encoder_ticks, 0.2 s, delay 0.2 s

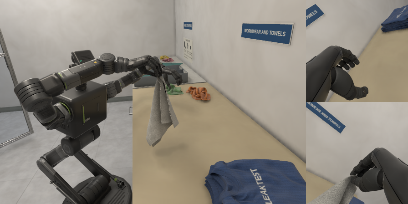R joints 147 33 -99 101 63 -42 67, 565 4 1232, 62 35 -71, 61 35 71, 0, tips 14 39 124, 21 52 126, 3 53 126, -12 47 122, -28 49 109. L joints 113 95 -71 118 88 -58 18, 472 401 1051, 42 -8 -91, -89 16 -42, 57, tips 15 -10 125, 21 -83 126, 4 -83 126, -12 -83 122, -27 -85 109. Torso joints 164. Base. Camera 974 -780 1458, -46 81 -37, 88 47 -6
3720,2428,923,3202,2768,1570,2811,0,14,39,124,21,52,126,3,53,126,-12,47,122,-28,49,109,3337,3125,1245,3394,3047,1386,2250,57,15,-10,125,21,-83,126,4,-83,126,-12,-83,122,-27,-85,109,164,0,0,2048

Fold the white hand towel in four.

3720,2427,925,3200,2769,1571,2810,0,20,76,105,19,30,115,5,42,120,-12,47,122,-28,49,109,3337,3124,1247,3391,3049,1383,2247,58,15,-10,124,21,-83,126,4,-83,126,-13,-84,121,-27,-86,109,164,0,0,2048
